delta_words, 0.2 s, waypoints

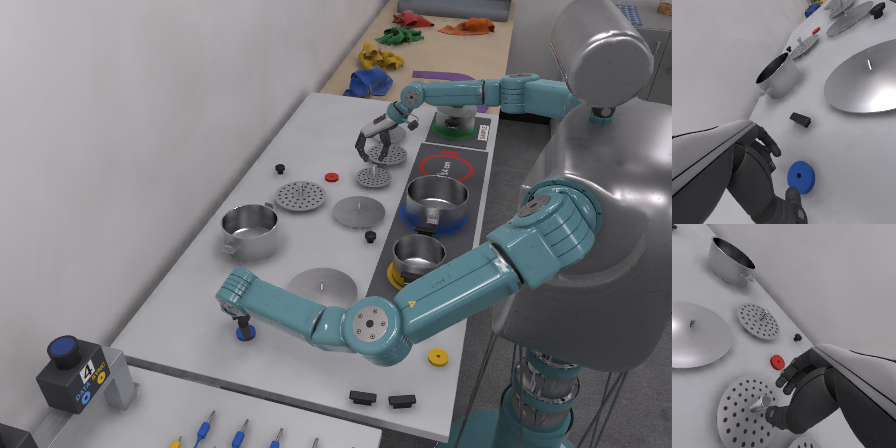R 109 867 1486, 0 100 0, -99 0 11, 28, tips 15 26 124, 21 68 125, 4 68 125. L -202 918 865, 0 100 0, 40 0 -92, 31, tips 15 -15 108, 16 -79 109, 6 -43 75. Base. Camera 1796, 0 60 80, 100 0 0

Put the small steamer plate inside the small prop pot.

R right 4 down 32 near 5 tipaway 0 open 1t500500500i500500500m500500500 L right 6 down 31 near 1 tipaway 0 open 1t500500500i500500501m500500500 B500500500
